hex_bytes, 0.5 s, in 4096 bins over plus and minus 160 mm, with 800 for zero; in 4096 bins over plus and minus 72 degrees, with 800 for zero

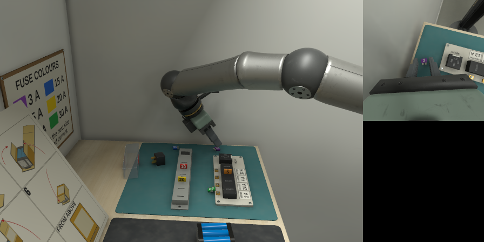R 105 430 918, 54 82 18, 30 1 -95, 28. Camera 464, 0 37 93, 100 -1 0

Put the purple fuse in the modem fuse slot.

7C68008E0800800800BED
